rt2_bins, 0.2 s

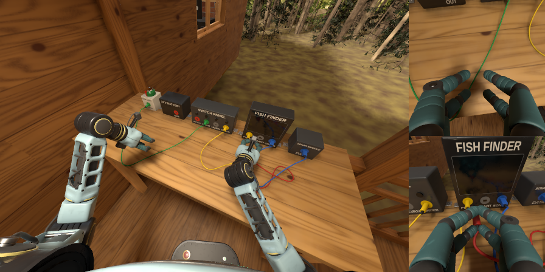R 510 -171 99, 84 -39 -39, -42 -91 0, 0, tips 19 -2 131, 19 7 133, -19 10 132, -19 -7 131. L 480 276 115, 44 -23 -87, -47 -89 -1, 20, tips 19 18 131, 19 -18 131, -19 -18 131, -19 18 131. Base. Camera 130 2 565, 67 5 -74, 8 -100 0

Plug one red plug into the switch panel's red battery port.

0 128 129 128 128 128 128 255 128 128 128 128 128 128 128 128 128 128 128 128 128 129 128 128 128 128 211 128 128 128 128 128 128 128 128 128 128 128 128 134 159 128
